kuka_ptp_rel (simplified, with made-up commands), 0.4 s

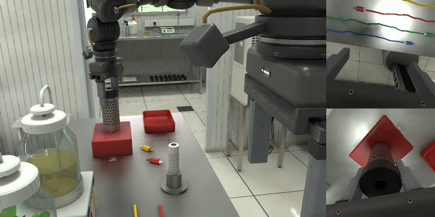R joints 99 14 -117 49 -76 23 154, 671 -256 1045, 0 0 -100, -48 -88 0, 55. L joints -35 130 33 119 -66 23 147, 435 413 1160, 0 0 -100, 0 -100 0, 110. Torso joints 836. Base. Camera 559 657 1323, -6 -94 -33, -100 7 -2

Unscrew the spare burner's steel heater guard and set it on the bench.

R: PTP_REL {A1 3.31, A2 -0.79, A3 -9.87, A4 4.59, A5 8.26, A6 6.46, A7 -40.59}
R: GRIP(46.9)
L: PTP_REL {A1 -0.03, A2 0.07, A3 0.04, A4 0.00, A5 0.01, A6 0.02, A7 0.07}
